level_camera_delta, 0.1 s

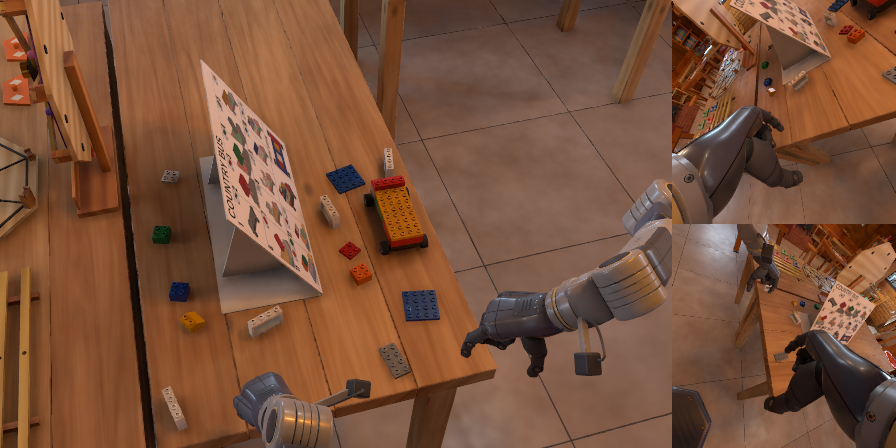R 231 906 502, -2 100 -4, -95 0 32, 55, tips 15 0 124, 15 95 125, 6 44 74, -10 40 66, -21 39 60. L -90 1015 461, -1 100 0, 49 1 -87, 48, tips 15 -3 124, 15 -90 125, 6 -43 74, -10 -40 66, -21 -39 59. Base. Camera 1129, 0 77 64, 100 0 0

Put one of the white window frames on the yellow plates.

R498501501500500500501t500500500i500500500m500499499r500500500l500500499 L498502501500500500501t500500500i500500500m500500499r500500500l501500499 B514517485
